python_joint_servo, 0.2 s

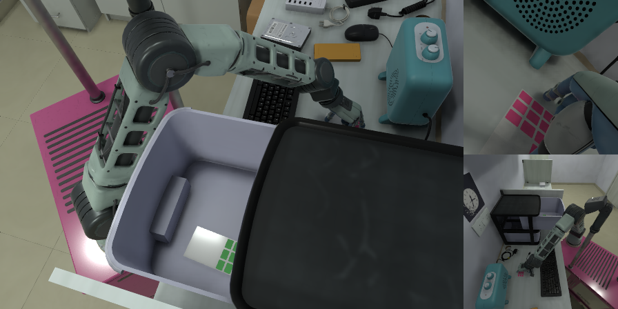R joints -93 31 -7 100 131 -28 -97, 348 630 17, 1 1 -100, 71 70 1, 61, tips 13 -11 103, 13 89 104, 5 37 63, -8 34 56, -18 33 50. Camera 758 140 910, -47 15 -87, 47 88 -10
arm.servo_j([-1.631, 0.546, -0.125, 1.753, 2.286, -0.496, -1.687])
arm.gripper.move(0.061)
arm.move_thumb(0.013, -0.011, 0.103)
arm.move_index(0.013, 0.089, 0.104)
arm.move_middle(0.005, 0.037, 0.063)
arm.move_ring(-0.008, 0.034, 0.056)
arm.move_little(-0.018, 0.033, 0.050)

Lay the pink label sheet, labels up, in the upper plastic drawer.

arm.servo_j([-1.633, 0.547, -0.127, 1.754, 2.282, -0.494, -1.682])
arm.move_thumb(0.013, -0.010, 0.103)
arm.move_index(0.014, 0.089, 0.104)
arm.move_middle(0.005, 0.036, 0.063)
arm.move_ring(-0.008, 0.034, 0.055)
